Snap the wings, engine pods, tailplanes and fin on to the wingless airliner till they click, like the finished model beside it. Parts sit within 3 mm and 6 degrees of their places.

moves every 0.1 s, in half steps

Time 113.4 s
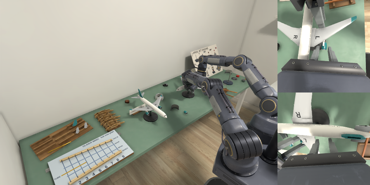C532 R625690570486597479574524562031e671613516 L609691555534584542558517420029e601622455

hold
hold
R502494498 L499494494
R506488499 L495486489
R506476499 L490468483
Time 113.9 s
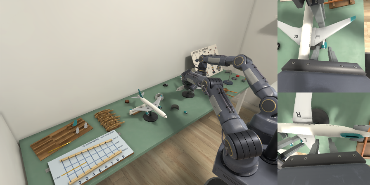C532 R626688570486597479574524562032e671613516 L608690554534584542558517420029e601620454

R504464496500500498538 L482450474
R491460489505500492500 L477438466
R476466478509500487500 L472432461
R465478468514498481500 L475440467
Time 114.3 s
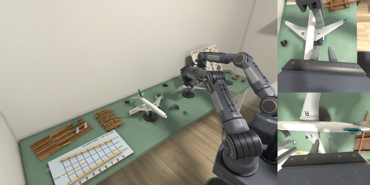C532 R623681568493598484576516563035e669608513 L603677548534584543558517420029e599608449

R460488462514498479500 L482456476
R465494468514500481500 L491478487
R474496475509500487500 L497490494
R485498486505500492500
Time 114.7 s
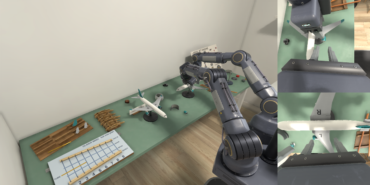C532 R616680562505600492576502565070e662603508 L601673546534584542558517420029e598603447

hold
L500498496
hold
hold
hold
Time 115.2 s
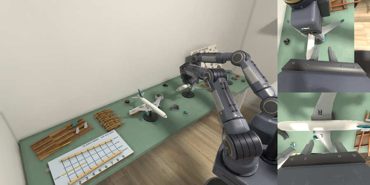C532 R616681562505600492576501564070e661603508 L601672546534584542558517420029e598603446

R500498496502500500500
hold
hold
hold
R498504496
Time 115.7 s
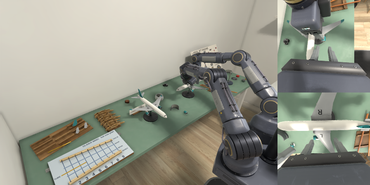C532 R616681562505600493576501564070e661602508 L601672546534584542558517420029e598603446

R498512496
R498520496
R500522496
R500518496
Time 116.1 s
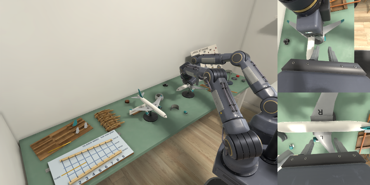C532 R615685562505600492576501565070e661604508 L601673546534584542558517420029e598603446

R500512496500500500460
R500506496500500500460
R500502496500500500460
hold
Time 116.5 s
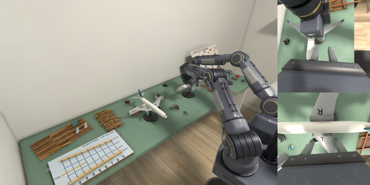C532 R615687561506600492576501564070e661604509 L601673546534584542558517420029e598603446

R500498498
R500498498500500500460
R500498498502500500460
R500498498502500500460
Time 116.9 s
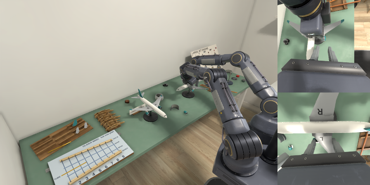C532 R616687561505600492576501565056e661604509 L601672546534584542558517420029e598603446

R500498498500502500460
hold
hold
R500498498502500500500
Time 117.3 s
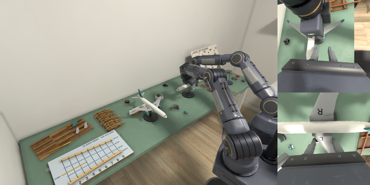C532 R615687561505600492577501564056e661604509 L601672546534584542558517420029e598603446

hold
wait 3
R500498498500500500512
hold
hold
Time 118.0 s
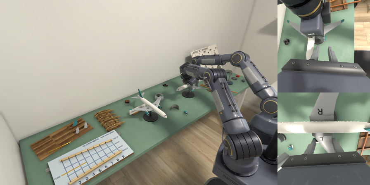C532 R616687562505600492576501565062e661604509 L601672546534584542558517420029e598603447

hold
hold
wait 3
R500492498 L491496485
R498484498 L483492470
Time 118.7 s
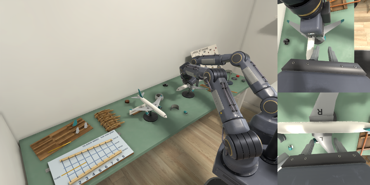C532 R616686562505600492576501564068e661604509 L601672545534584542558517420029e598602446

R496474496 L467486450
R493468489502502498461 L454482433
R484468474502506498500 L440478412
R472476455504508496500 L435476401
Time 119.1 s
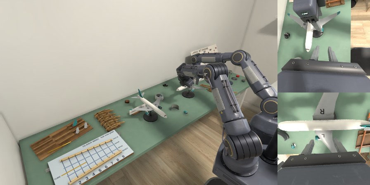C532 R614681560506600493578500563068e661601507 L592669532534584542558517420029e592591437

R462488434506510497500 L430474397
R454500417506512497500 L430474397
R449508406509514495500 L430474395
R447512404509516495500 L434476399e474464435
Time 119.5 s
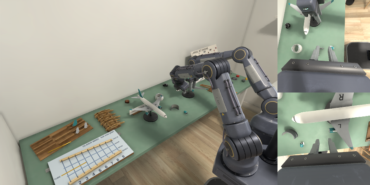C532 R604681544508600497583495556029e656593499 L577664510534584543558517420029e584579420

R447520406508516497500 L439478409
R451532409508514497500 L449480423
R454546415506512497500 L463488444
R458556419506514497500 L476492463
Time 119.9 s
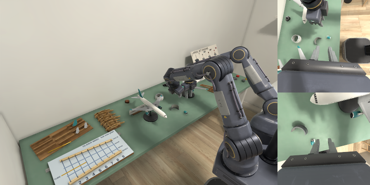C532 R594687525511599502588489546029e648591491 L566660494534584543558517420029e580574409

R463558430506512499500 L488494483
R470552443506508499500
R480536460504506498500e471520491
R487524473502504500500e480516498
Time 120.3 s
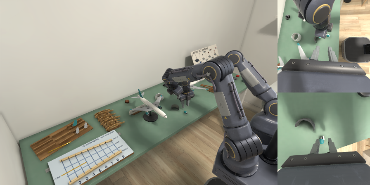C532 R587698512513599506591486539029e638594487 L564660492534584542558517420029e580573408

R493510487
hold
L502500498
hold
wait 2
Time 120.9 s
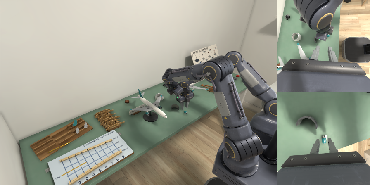C532 R586700511513599506591486539029e637595486 L564660492534584542558517420029e580573408

hold
hold
hold
R504500500 L504498500
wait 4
R500500500
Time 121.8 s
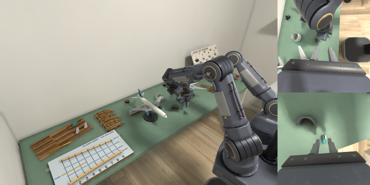C532 R586700511513599506591486539029e638595487 L564660492534584542558517420029e580573408

R502504500
R502506500
R502508500500498500500
R502510500
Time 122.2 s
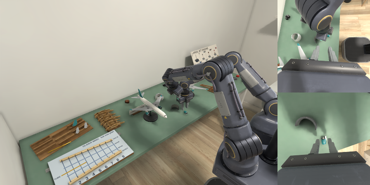C532 R586702511513599506591486539029e637595487 L564660492534584542558517420029e580573408

R502510498500498500500
R504510498
R504510500
R504510500
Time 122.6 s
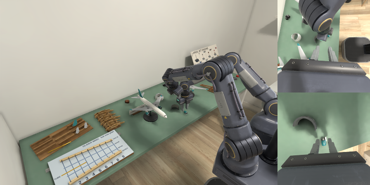C532 R586704512513599506591486540029e636597487 L564660492534584542558517420029e580573408

R502508500
R502508498
R502508498
R502510498
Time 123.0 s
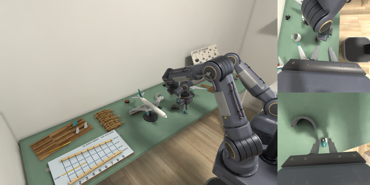C532 R586706512513599506591486540029e636598488 L564660492534584542558517420029e580573408

R504510500
R504510500
R502508498
R502506498
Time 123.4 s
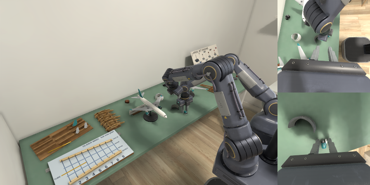C532 R587709512513599506591486540029e635599488 L564660492534584542558517420029e580573408

R502504500
hold
hold
hold
R500498498500500500497
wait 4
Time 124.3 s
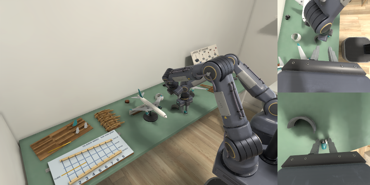C532 R587709512513599506591486540029e635599488 L564660492534584542558517420029e580573408

hold
hold
R502498498500500500497
hold
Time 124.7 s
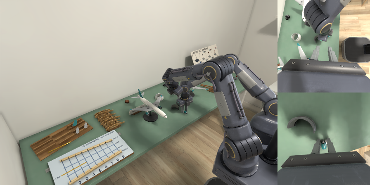C532 R587709512513599506591486540023e635599488 L564660492534584542558517420029e580573408

R502500498500500500497
hold
R502498500500500500497
hold
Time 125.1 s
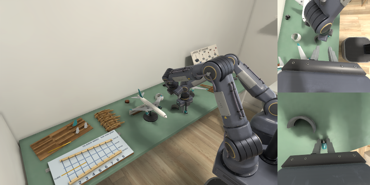C532 R587709512513599506591486540019e635599488 L564660492534584542558517420029e580573408

R500498500500500500497
R500496498 L502496498504502504500
R500488498500500500497 L504490496507506509500
R502474498 L507478495516510518500
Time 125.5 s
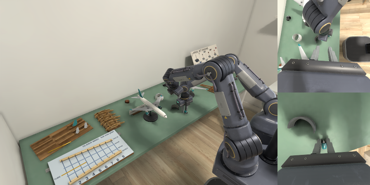C532 R587708512513599506591486540018e635599488 L564659492533584544556520419029e580573406

R502460498498500502500 L507466493525516529500
R500446496494506503500 L509456491534520540500
R497434494489516507500 L511448491537524550500
R493426491481528512500 L511448489538526558500
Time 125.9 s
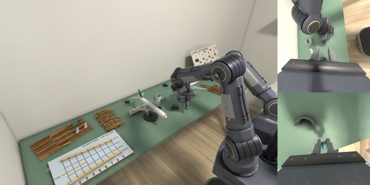C532 R586698511511599501593490536018e640594488 L566651491517579559535551421029e583567393

R489420489470540515500 L509456491536526562500
R487418485462546514500 L507470493532522563500
R480418480457550512500 L505482494530520565500
R472416475453552509500 L505488494527518569500
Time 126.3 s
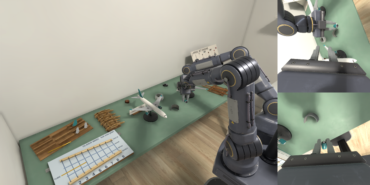C532 R583680508496597474600505505018e649591492 L567644489495565576491575435029e585564380

R467418471449550505500 L503494494525514569500
R463416466447546503500 L504494496522512566500
R461420466448544499500 L502494496516508558500
R463424468448540495500 L502494496512506545500
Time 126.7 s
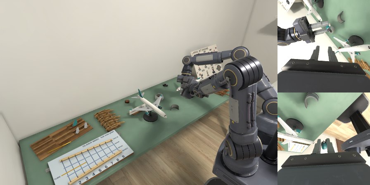C532 R575663502480581444595501468018e652593496 L568643488476545586449570449029e588564380

R467432471452534493500 L502496496509502533500
R474446477462524494500 L500498496504500519500
R481464484474516495500 L502498498501500506500
R489480489484510496500
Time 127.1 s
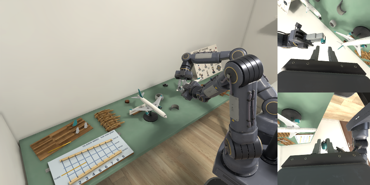C532 R569651497471564429587486452018e651596499 L568643488471537588438563453029e589563383

R497490494
hold
hold
hold
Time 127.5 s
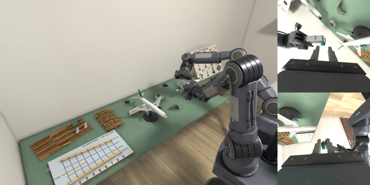C532 R569650497470562427586484451018e651596499 L568643488471537588438563453029e589564383

B503499497
B512495489
B526489478
B539482468
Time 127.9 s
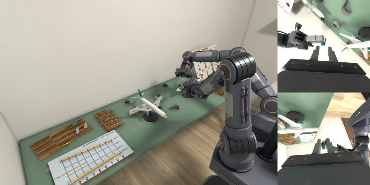C532 R571650507467562429583484447018e653596504 L570642499475537589436563456029e587564391

B547478460
B552475454
B555474451
B553476454
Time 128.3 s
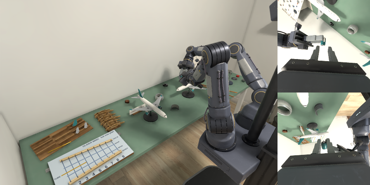C532 R581650543458562434575484436018e661596527 L579643535487538592431563464029e581564423

B549478458
B540482465
B528487475
L501496494 B514493487
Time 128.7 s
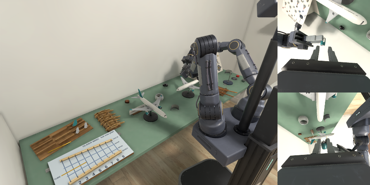C532 R591650566452562438569484430018e671596544 L588643558495538592428563471029e580563448

L499494490502500500500
hold
hold
hold
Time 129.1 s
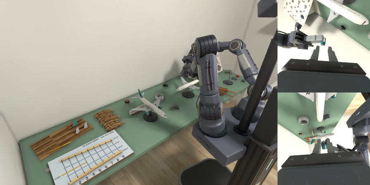C532 R591650565452562438569484430018e671596545 L588642557495537593428563471029e580563450

hold
hold
hold
L502500504
L503502512498502500500
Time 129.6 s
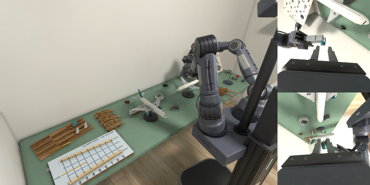C532 R591650566452562438569484430018e671596545 L588643558495537593428563471029e580564451

L504504520496502500500
L504506522496502500500
L502506522
L500506520
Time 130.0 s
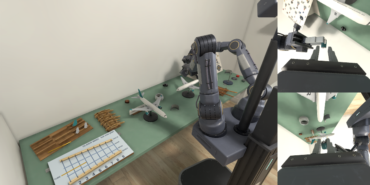C532 R591650566452562438569484430018e671596545 L589644563497539592427562471029e581564456

L501506514
L501504508
hold
hold
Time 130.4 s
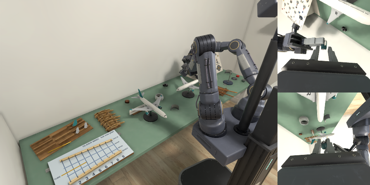C532 R591650566452562438569484430018e671596545 L589645566497539592427562471029e581565458

L500498498500500500494
hold
hold
hold
L502498498500500500494
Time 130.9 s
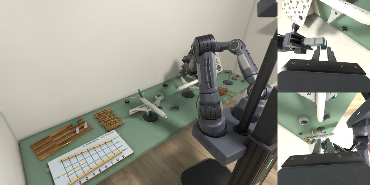C532 R591650566452562438569484430018e671596545 L588645566497539592427562471019e581565458

hold
L502498498500500500494
hold
L500498498500502498494
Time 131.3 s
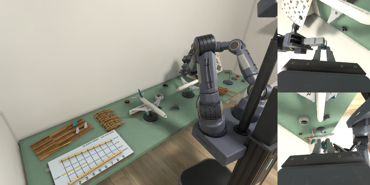C532 R591650566452562438569484430018e671596545 L589645566497540592427562471018e581565458

hold
L500498498500500500500
hold
hold
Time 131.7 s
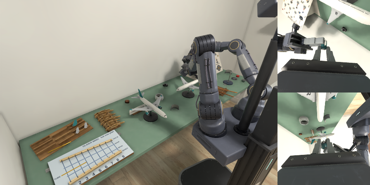C532 R591650566452562438569484430018e671596545 L588645566497540592427562471018e581565458

R500500498500500500514
hold
hold
hold
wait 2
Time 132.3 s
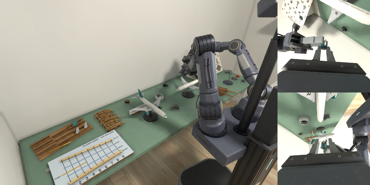C532 R591650566452562438569484430032e671596545 L589645566497540592428562471018e581565458

hold
R504494502 L500500496
R507490507
R513488513506498503500 L501500494498500496500
R518488520512494503500 L500504496493498489500
